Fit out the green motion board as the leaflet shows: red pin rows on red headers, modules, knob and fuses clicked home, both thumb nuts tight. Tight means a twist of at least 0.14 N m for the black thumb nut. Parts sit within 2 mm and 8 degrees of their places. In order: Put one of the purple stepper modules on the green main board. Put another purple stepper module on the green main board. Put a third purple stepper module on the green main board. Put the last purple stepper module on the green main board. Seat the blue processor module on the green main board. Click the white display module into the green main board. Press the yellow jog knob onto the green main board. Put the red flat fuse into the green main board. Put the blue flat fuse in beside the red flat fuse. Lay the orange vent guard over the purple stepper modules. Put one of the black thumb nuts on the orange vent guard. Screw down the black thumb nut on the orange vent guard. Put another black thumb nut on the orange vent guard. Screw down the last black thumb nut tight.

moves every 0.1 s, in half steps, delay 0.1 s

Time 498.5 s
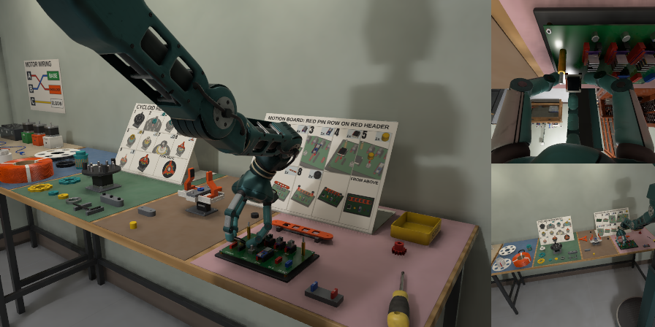C514 R498592454467585459542474413041t500471653i525514653m475514652e486517414

Rt500505500i496497500m504498500
Rt500505500i496498500m504498500
Ri496498500m504498500
Rt500502499i497498499m502499499
Rt500506496i490494495m507496496
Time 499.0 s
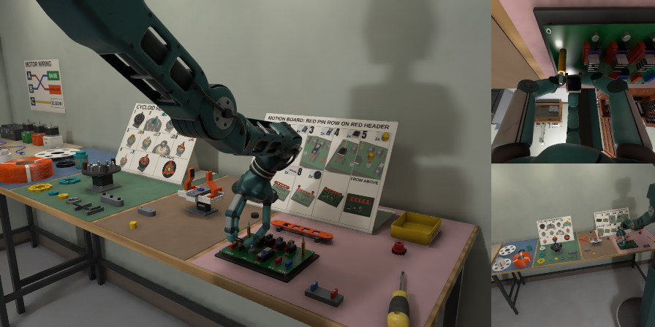C514 R498592454467585459542474413028t500478653i520512653m481511652e486517414

Rt500509496i487493494m509495495
Rt500505498i493496496m504498498
Rt500506498i491495496m503498499
Rt500508497i490494495m504498499
Rt500509496i489493495m505497498
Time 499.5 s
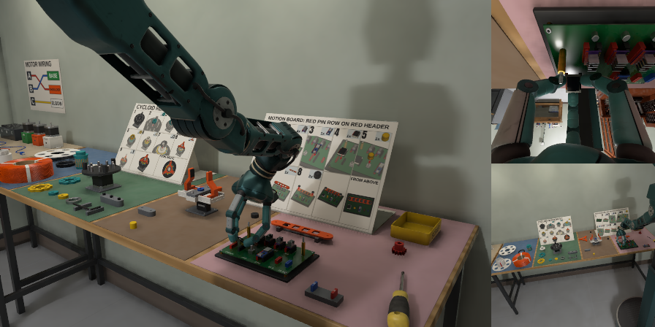C514 R498592454467585459542474413024t500479652i519511652m485509650e486517414

Rm506497497
Rt500509496i488493494
R500500500501500498500t500509496i488492494
R500500500504500495500i487492494
R498498499509500492500t500510496i487492494m506497498
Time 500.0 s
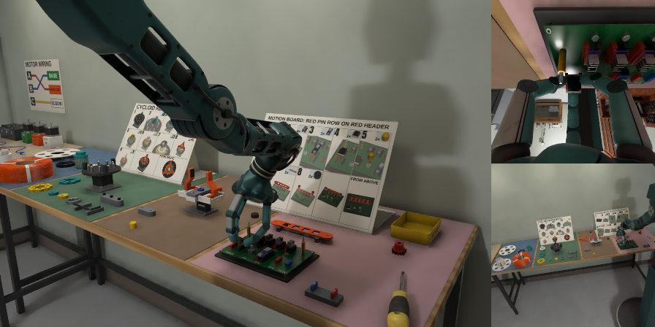C514 R498592454468585459541474413023t500479652i519511652m486508650e485517413

R496498495515500486500i487491494
R493496492523500482500i487491493
R493496492526500479500t500511495i486490492m502499499
R494496491527500478500t500513494i484489491m502499499
R495498494528500476500i485489491
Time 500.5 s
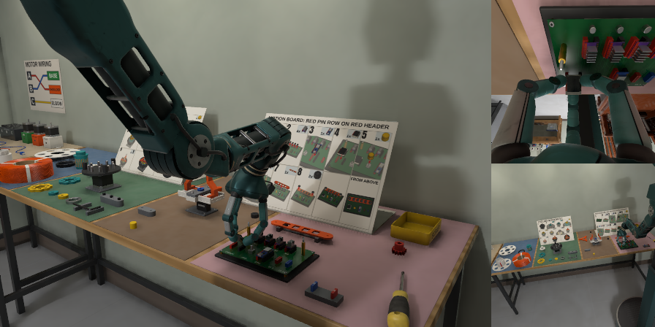C514 R498592454480595474538483409020t500479652i519511652m490506648e475531401

R495500494530500477500t500512495i486489492
R495500494528500479500i486489492
R495500494524500481500i486488492m501499499
R496500495519500484500t501510496i489489494m498501501
R497500498513500490500t501508497i491490495m496502502
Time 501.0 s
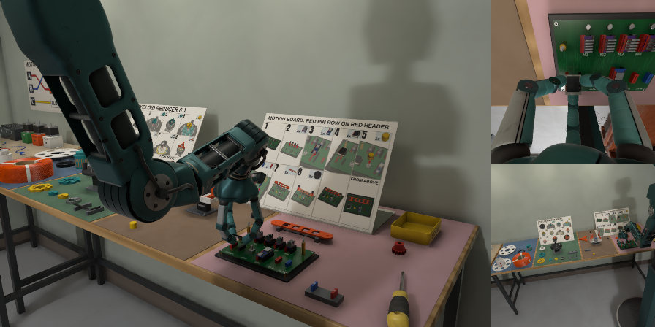C514 R497592453500600500537500407019t500479652i518511652m490506648e463541384

Rt501509496i491490494m496502502
R500500500501500498500t501510496i490489494m498501501
Ri490491494m504498497
Rt500506497i494494497m501500499
R500500500i495493497m498501501
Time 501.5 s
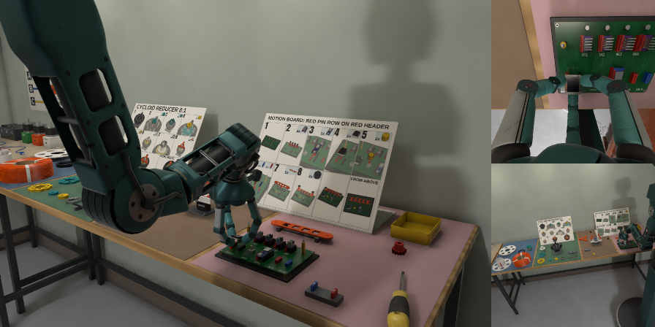C514 R497592452505600506537504407022t500479652i518511652m487508650e460543381

R500502500504498495500t501508497i493492496m498501501
R500502500509498492500t500509496i490491495m503498498
R498504499517498488500t500506498i493493497m501499499
R498504499519500484500i494493497m498501501
R498504496516500485500t500507497i493492496m499501501
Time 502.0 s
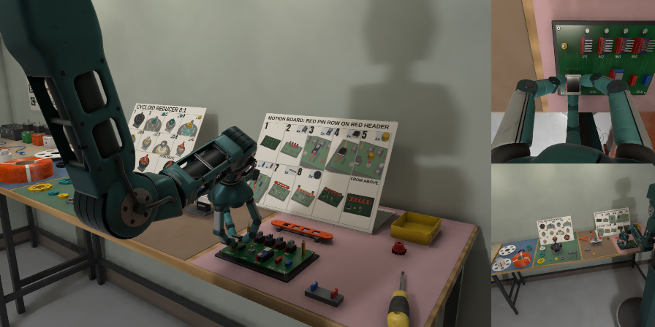C514 R497592453510599513538508408022t500479652i519511652m487507649e457544377

R498502499513498490500t500509496i490491494m504498498
Rt500507497i493493496m501499499
R502500501501500498500t500506498i494493497m498501501
Rt500507497i493492496m498501501
Rt500509496i490491495m503498498
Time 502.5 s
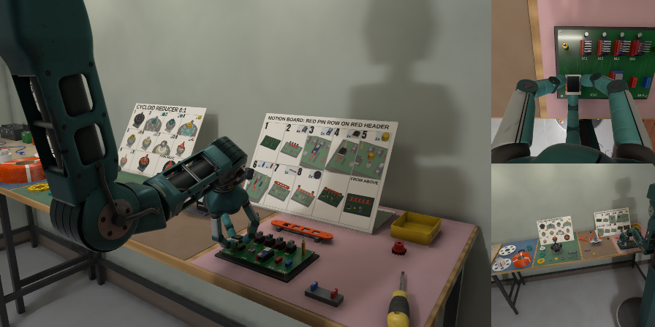C514 R497593453518596522540514409022t500479652i519511652m487508649e453545372

R498502499504500498500t500506497i493493496m501499499
R497506498518500486500t500506498i494493497m499501501
R498508496530500477500t500507498i492492496m499501501
R498506496522500481500t500509497i490491495m504498498
R500504497t500507497i493493496m501499499
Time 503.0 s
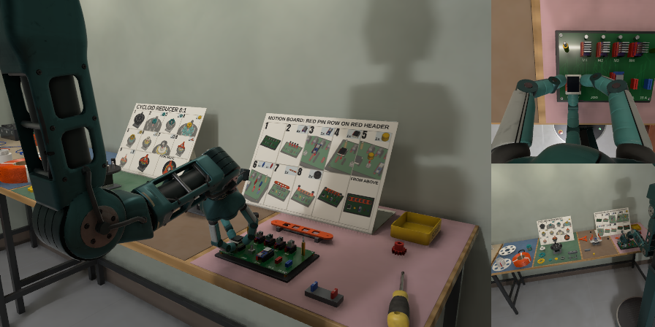C514 R497594453526591533541521411023t500479652i519511652m486508650e448546366

R502506501i494493497m498501501
R502508501i493492496m499501501
Ri493493497
R498504499i494493496m499500500
Rt500508497i492491496m501500500
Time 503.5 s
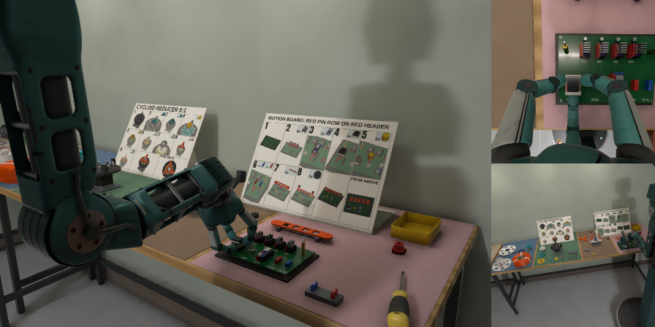C514 R497594453529589536542523412022t500479652i519511652m487508650e447546364

Rt501509496i490490495m502499499
R500504500t501511496i489489494m504498498
Rt500512495i487489493m506496497
Rt500509496i490491494m504497497
Rt500503499i496497499m499500501
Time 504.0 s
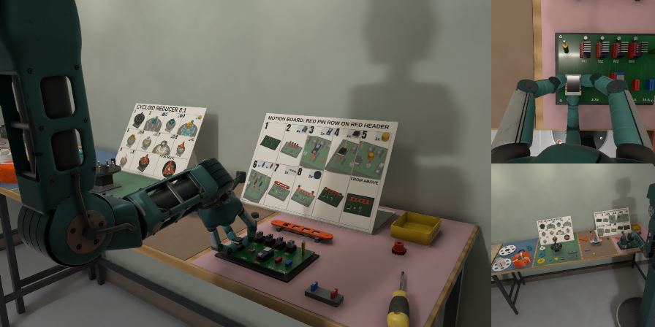C514 R497595453529589536542523412019t500479652i519511652m490506648e447546364

Rt500499500i501500500m496503502
Rt500499500i501501500m495503502
Rt500498499i502501499m495503501
Rt500498500i502501500
Rt500494500i505503500m490506502
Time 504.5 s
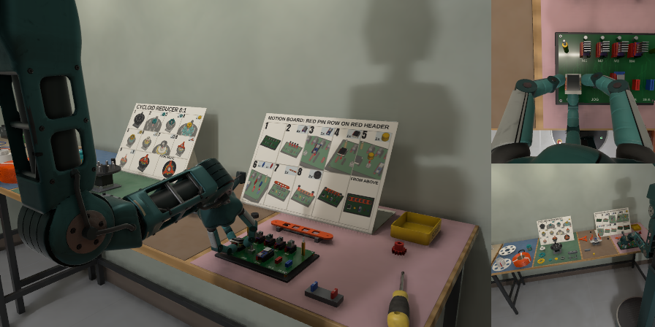C514 R497595453529589536542522412024t500477652i521512652m489507648e447546364

Rm486508504
Rm483510505
Rm482510505
Rm481511506
Rm480511506
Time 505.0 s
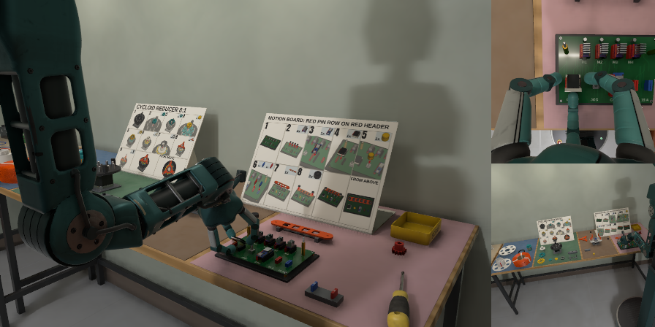C514 R497594453529588537542523412036t500471652i525515652m482510648e447546364

Rm480512506
Rm479512506
Rm478513506
R496508495499500502500m476514506
R496500495m475514506
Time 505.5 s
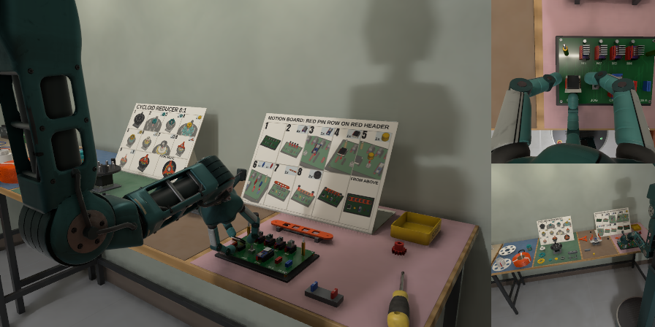C514 R497594453529588537542523412038t500471652i526515652m479512650e447546364

R496492495m476514506
R497490498492500507500m478513505
R498490499486500512500
R500490503481500516500m487508502
R504486505476500519500m504498499
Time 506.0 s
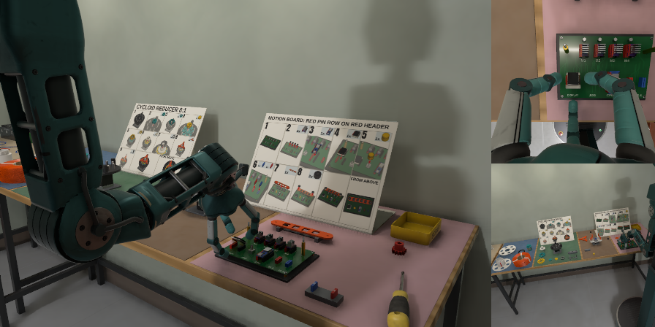C514 R497591452524592530540519411056t500471652i526515652m457525656e449546366

R507486510473500522500m516491497
R512490514473502522500m517490496
R515492516474502521500
R516492519478500519500
R512494514485500514500
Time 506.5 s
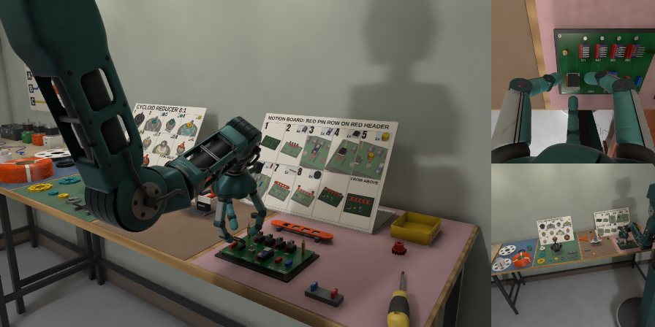C514 R499588455506600507537504407044t500471652i526515652m473516653e461542382

R508496509488502509500t500502500i499499500m502499500
Rt500507500i494496500m507496500
R499500502t500506500i496497500m505497500
Rt500503499i495497498m506497498
R500502500t500501500i499500500m501499500
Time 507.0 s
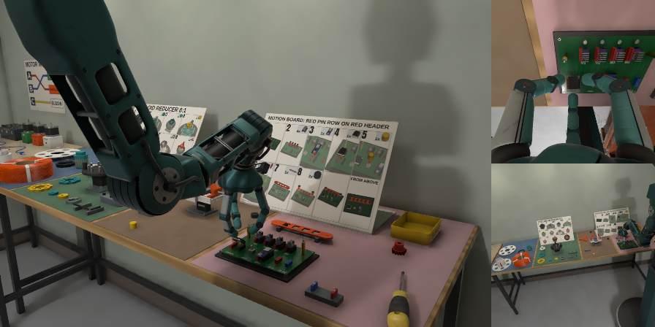C514 R500587457500600500537500407032t500477652i521512652m478512652e466539389

Rt500503501i497498501m503498501
Ri498499501m502499501
Rt500504500i497498500m504498500
Rt500503499i496498499m505497498
Rt500501500i500500501m501500500
R502498501500498500500t500502499i498499499m502499499
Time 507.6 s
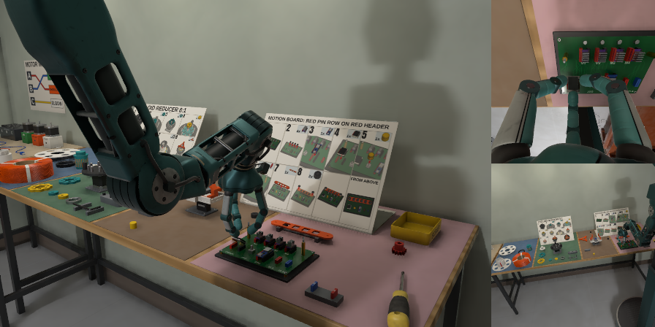C514 R500588457500600500537500407023t500481652i518510652m483510652e466539389

Rt500506498i493496497m507496497
Rt500500501i499499500m500500501
R498504499t500498501
R497508498
R495508496
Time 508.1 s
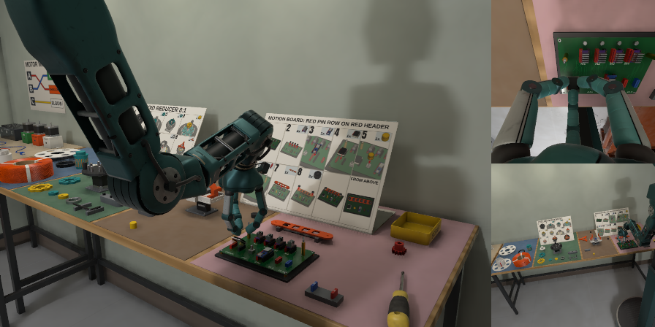C514 R500588457500600500537500407018t500483652i515509652m485508652e466539389

R495506496
R496504495
R496504495
R496504495
R496504495
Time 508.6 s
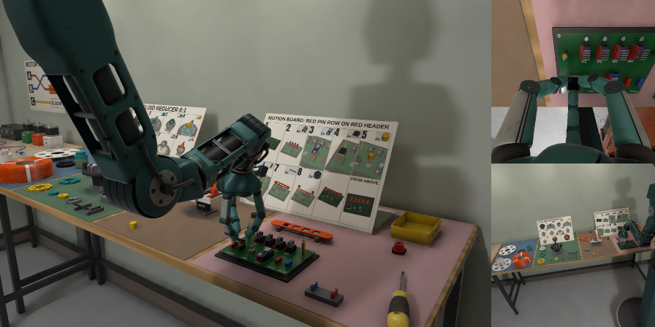C514 R499589455500600500537500407020t500481652i516509652m484509653e465540387

R498504496
R497504498
R498504499m499500499
hold
hold
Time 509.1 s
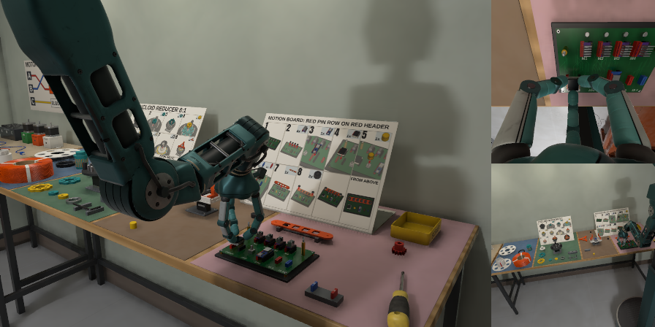C514 R498590454500600500537500407021t500481652i516509652m483510653e464540386

R500500500
hold
hold
R498500499
R497502498m501500500
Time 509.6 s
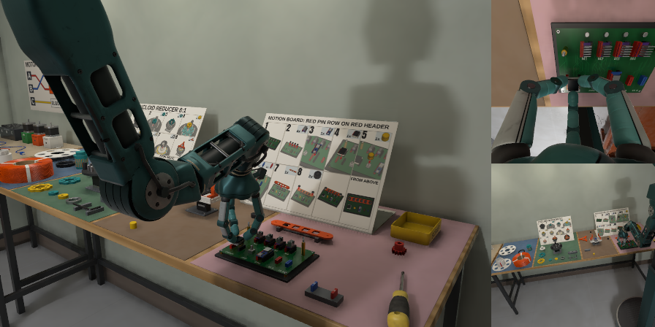C514 R498590454500600500537500407021t500481652i516509652m483510652e464540386

Rm501500501
R498502499
R500502500
R502502501
hold
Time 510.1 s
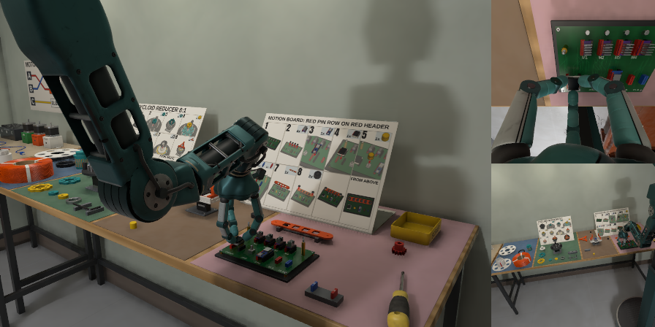C514 R498590454500600500537500407021t500481652i516509652m484509653e464541386

R503502502
hold
R502504501
R502506501i501501501
hold
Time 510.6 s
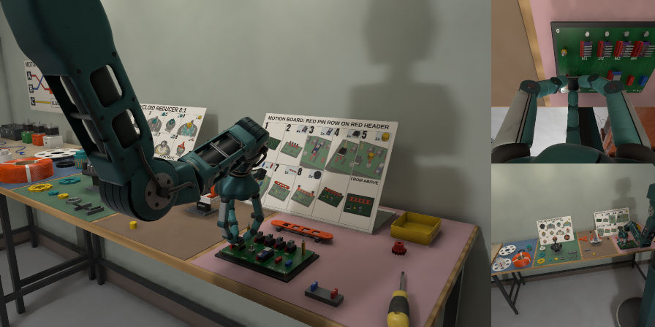C514 R498590454500600500537500407021t500481652i516509652m483510653e464540386

R500508500
Rm501499499
hold
Ri502501501
R500508500
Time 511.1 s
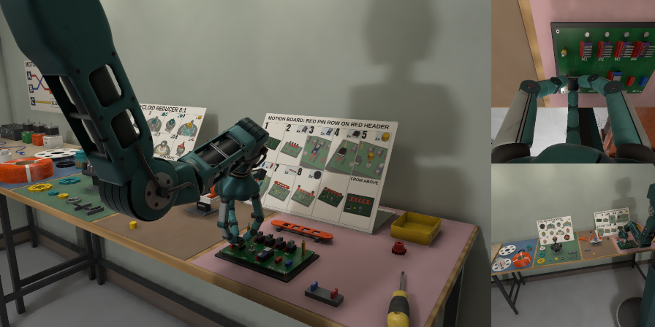C514 R498591454500600500537500407021t500481652i516509652m483510652e464540386

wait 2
R500510500
R500514500
R500516500
R500518500499500502500i503502502m502499501
R502520501
R502520501
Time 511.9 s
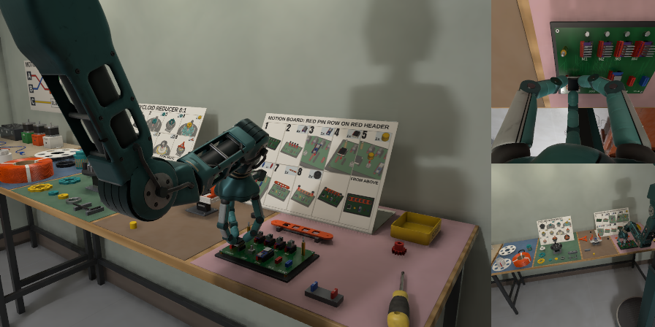C514 R498591454500600500537500407021t500481652i516509652m483510652e464540386

R500520503
R500522503
hold
hold
R502514501
R500510500
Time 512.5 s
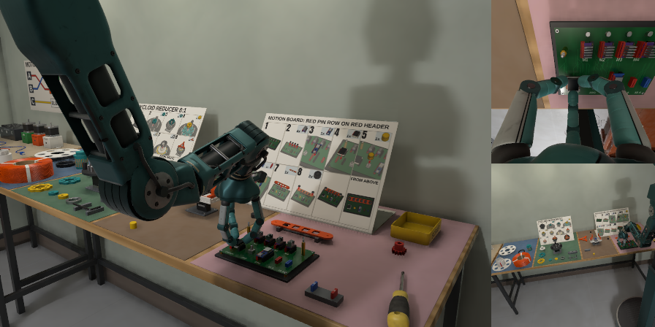C514 R498592454500600500537500407021t500481652i516509652m484509652e464540387

R500504500i504502502
R500500500t500497500i506504502m499501500
Rt500495500i508505502m496502500
Rt500496500i504502500
Ri500500499m496502500
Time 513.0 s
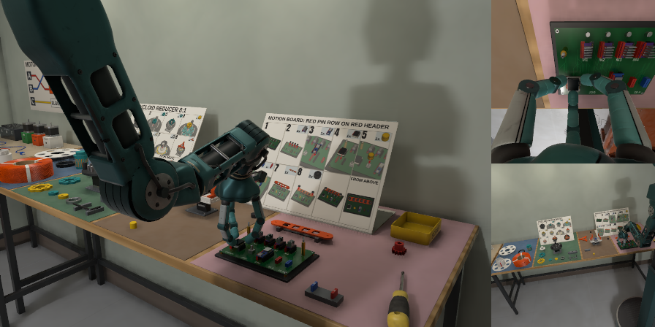C514 R498592454500600500537500407027t500479652i521512654m483510653e464541386

R500498500m497502500
R500486500i498499499m499501500
R500470500t500499500i500500499
R500458500504500498500
R498452499509500494500
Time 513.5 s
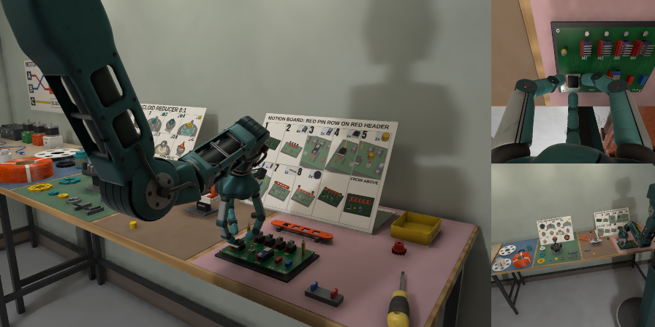C514 R498589454500600500537500407031t500477652i521512653m479512653e464540386

R498456496518500489500
R498464496526500485500
R498472496529500484500
R500476497528500483500
R501484498520500487500
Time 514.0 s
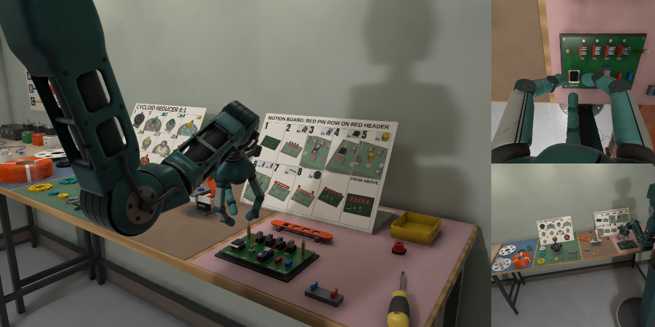C514 R498578454510598519538514409032t500476652i521512652m479512653e459543378

R500492500513500492500
R500496500
R500500500501500498500
R500500500
hold
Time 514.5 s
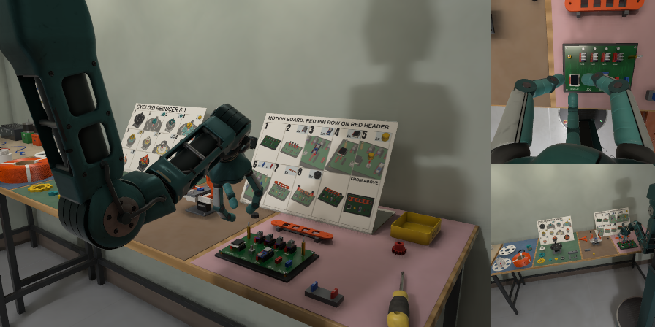C514 R498575454517594530539521410032t500476652i521512652m479512653e455545373

R497500500t500497500i502501500m497502500
R486500505502500501500t500493500i506503500m494504500
R470500513502498501500
R450502523502498504500
R432502531502496507500
R415502537502494507500
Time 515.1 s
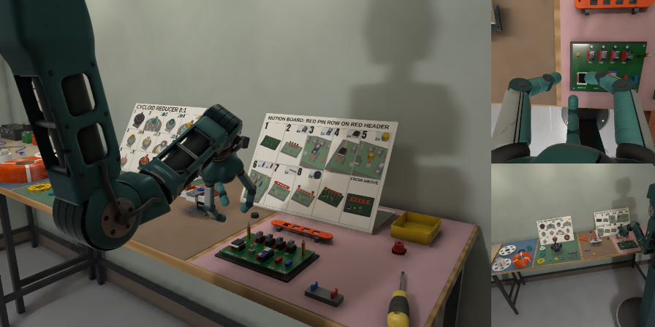C514 R492575457515594531539523411045t500469652i527515652m474515653e453545373

R409502539502494507500
R407504541504496508500
R409506542504496508500
R409506542504494508500
R409508545504494508500
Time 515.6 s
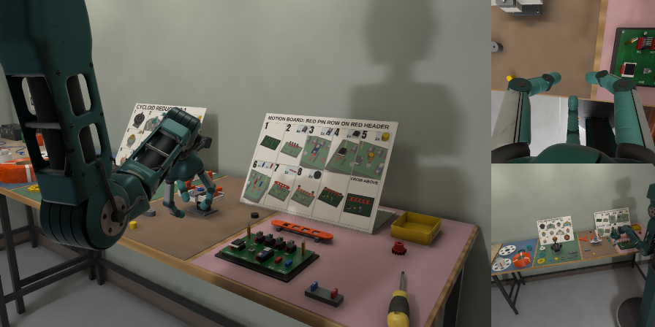C514 R468577467508594533542527413046t500469652i527516652m473516653e449545373

R409510545504494508500
R411512543504494508500
R412516544504496508500
R414520545504496508500
R422526544504496508500
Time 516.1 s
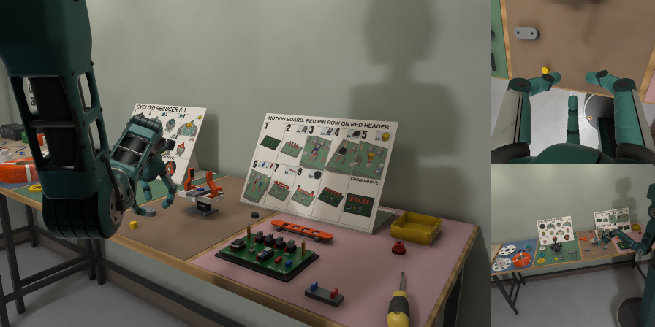C514 R443580479500593536544532416046t500469652i527516652m473516653e447544378

R434530538504496505500
R456528529
R478524519502498501500
R493514510
hold
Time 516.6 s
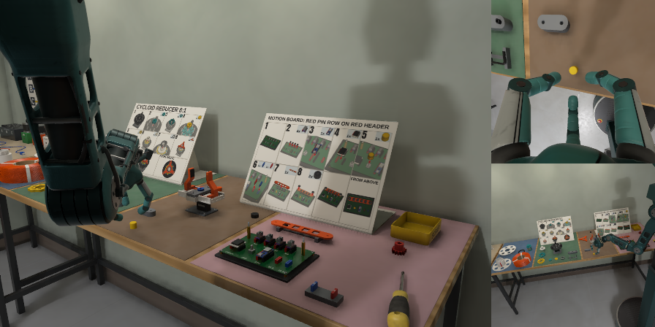C514 R427587488496593537545535418046t500469652i527516652m473516653e444543386

R500500500502500501500
hold
hold
R502502504496500499500t500501500m501499500
R502504507490500500500t500502500i498499500m502499500
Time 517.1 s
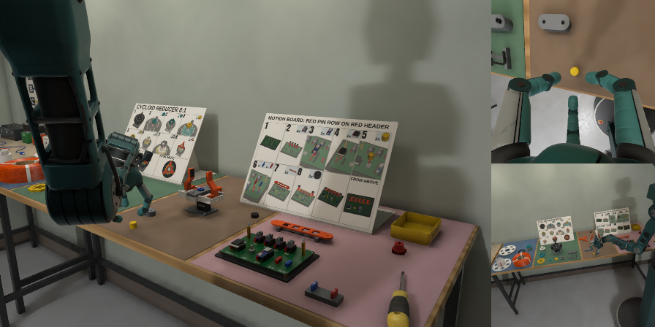C514 R427588488495592538545536418046t500469652i527516652m473516653e444543386

R502506511483500500500t500503499i497498499m504498499
R501510516475500496500t500506498i492495497m508495497
R503510520471500496500t500503500i497498500m502499500
R503512520468500496500t500501500i498499500m502499500
R503512520470500497500t500499502i502501502m499501502
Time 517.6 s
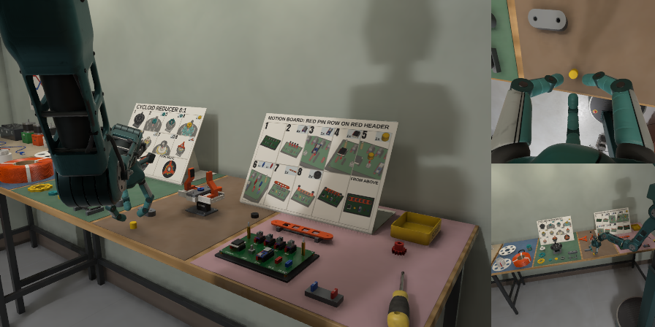C514 R427590491497598521545520413033t500474651i521512651m479512651e443538398

R502512517472500497500t500500501i500500501m501500500
R502518511481500498500t500504499i495497499m505497498
R499526504491500498500t500501500i499500500m501499500
R500528500t500505498i495497498m505497498
R500524500t500500501i501501501m498501502
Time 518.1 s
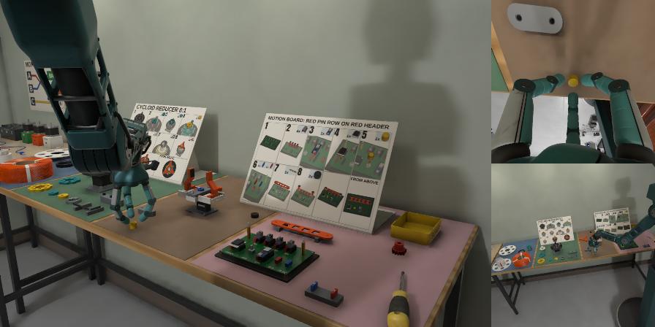C514 R428595494500600500546500411030t500476652i520512652m481511651e442530413

R500514500m498501501
hold
hold
Rt500503500i498499500m502499500
Rt500506500i496498500m504498500
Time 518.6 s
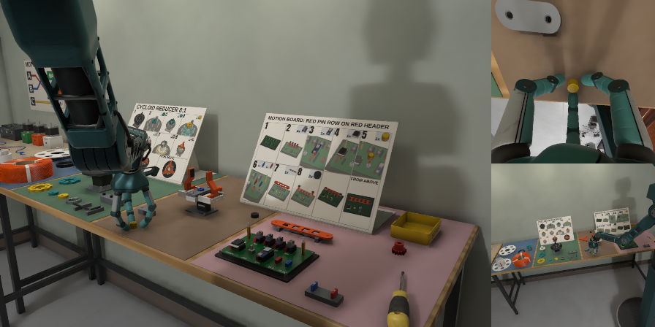C514 R428598494500600500546500411032t500476653i521512652m479512652e442530413

hold
Rt500506500i496498500m504497500
Rt500506500i496497500m504497500
Rt500506500i496497500m504497500
Rt500506500i496497500m505497500
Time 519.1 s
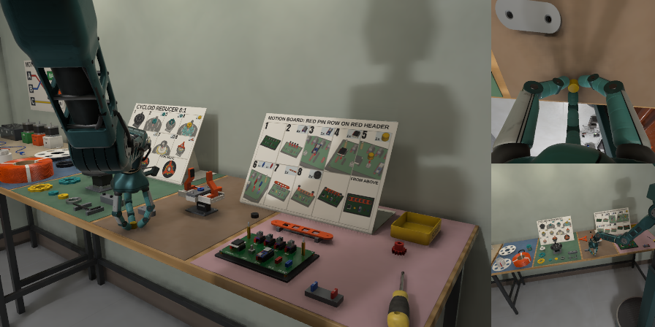C514 R428598494500600500546500411017t500485653i515509653m485509653e442530413

Rt500502499i499499499m501499499
Rt500505497i494497497m506496497
Rt500509494i489494493m511494493
Rt500512494i486492492m515492492
Rt500511495
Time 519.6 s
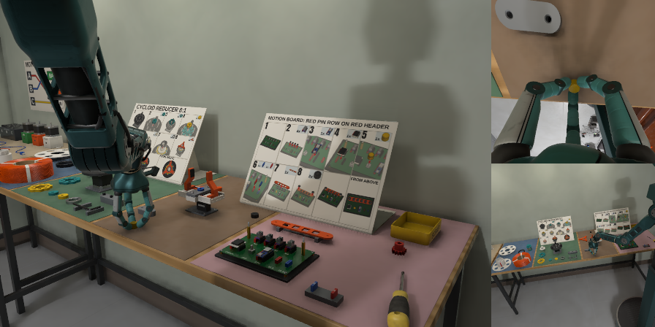C514 R428598494500600500546500411013t500488652i514508652m486508652e442530413

Rt500510495m514492492
hold
hold
R500492500
R500480500
R500468500
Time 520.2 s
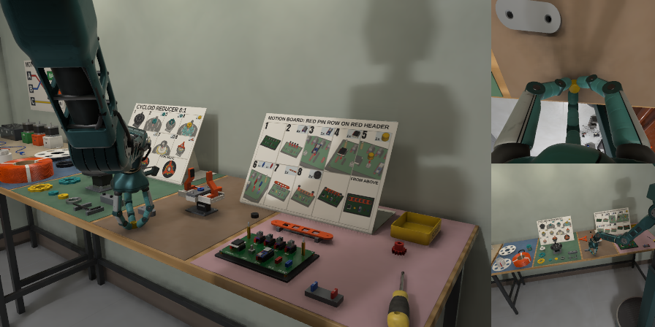C514 R428598494500600500546500411012t500488652i514508652m486508652e442530413

R503456500502500501500
R516448495510500500500
R530444490520500500500
R545448483523500500500
R558456479524502498500
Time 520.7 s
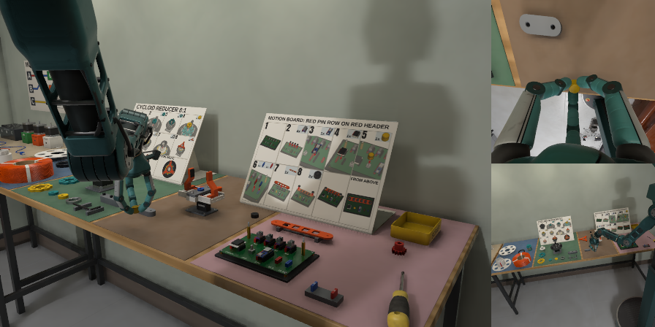C514 R431586493499600508546508411012t500488652i514508652m486508652e444534407

R567468477524502498500
R571476478522502497500
R571482478518502496500
R566488479515502496500
R552492484514502498500
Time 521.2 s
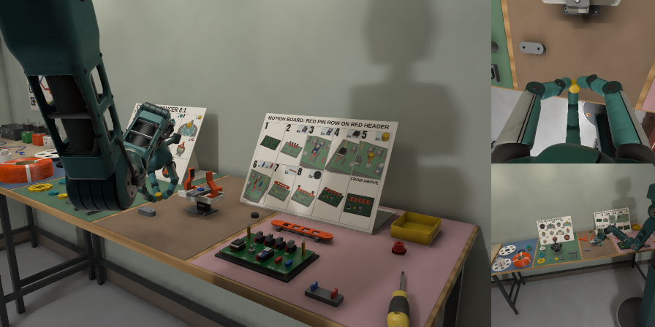C514 R449577488501596529545525414012t500488652i514508652m486508652e449540392

R536496489511502498500
R516498495
R506500499
Ri486494493m515493492
Ri486494493m515493492
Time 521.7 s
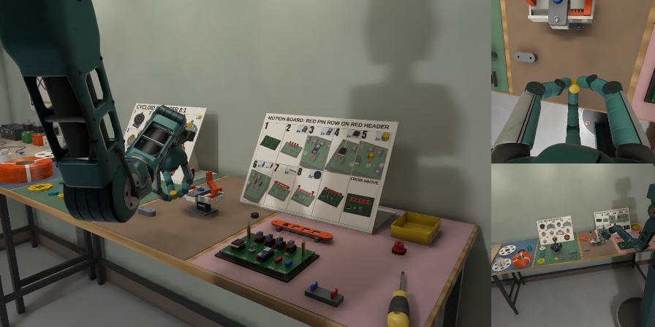C514 R457575486503593536544532416012t500488652i514508652m486508652e451542387

R501500498i486494493m515493492
R510498490498500499500i486494493m515493492
R524498478496502499500i486494493m515493492
R546496462494502498500i486494493m515493492
R563494449495504496500i486494493m515493492
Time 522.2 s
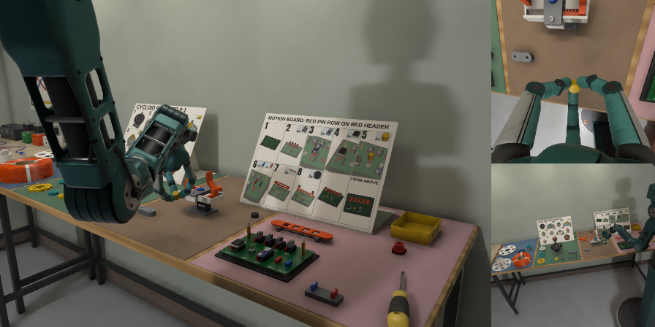C514 R460575484503594535544530415012t500488652i514508652m486508652e451542386

R574496441494504495500i486494493m515493492
R579498434494504495500i486494493m515493492
R582498434492504494500i486494493m515493492
R580502433492506494500t500509496i486494493m515493492
R581506435488506496500i486494493m515493492
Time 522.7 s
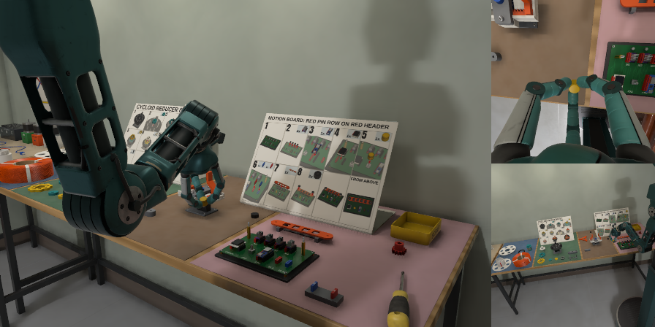C514 R480574468508595530542524412012t500488652i514508652m486508652e454544379

R579510437484504498500i486494493m515493492
R572514444476504505500i486494493m515493492
R562520454470504510500i486494493m515493492
R551528465469502512500i486495493m515493492
R539534474472502511500i486495493m515493492
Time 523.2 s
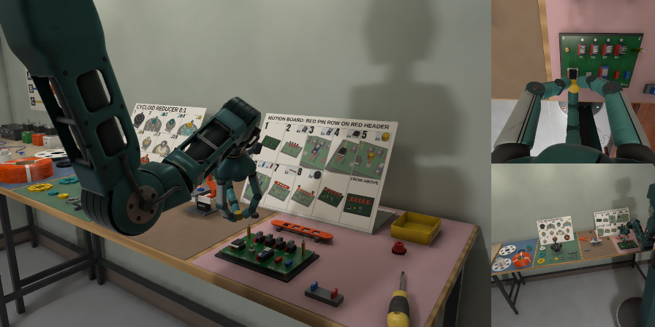C514 R500578452507599513538509408013t500488652i513508652m486508652e461542381

R521538486482502507500i486495493m515493492
R508540493493500502500i486495493m515493491
R501534498i486495493m515493491
R498524499i486495493m515493492
R499512502t500510495i486495493m515494492
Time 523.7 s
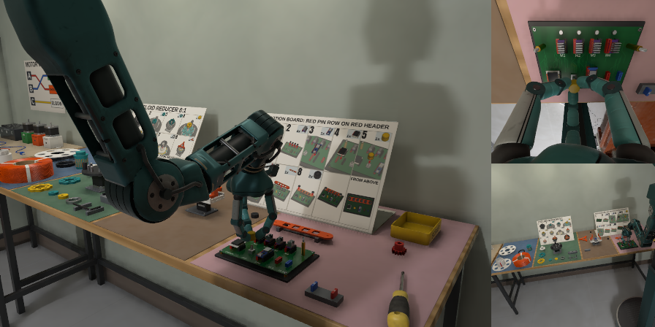C514 R505587448502600499538499407012t500488652i513508652m487508652e466540385

R500504500i486495493m515494492
Ri486495493m515494492
R500500500i486495493m515494492
Ri486495493m515494492
Ri486495493m515494492
R503500500498500499500i486495493m515494492
